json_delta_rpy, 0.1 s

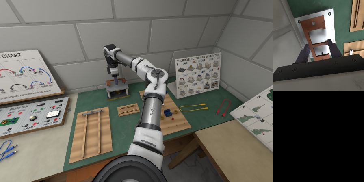R 870 49 127, 0 0 -100, -99 -13 0, 55. Base. Camera 252 -12 589, 72 -11 -69, -15 -99 0

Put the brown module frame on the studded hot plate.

{"arm": {"position": {"x": 0.0, "y": 0.0, "z": -1.6}, "grip": 0.42}}
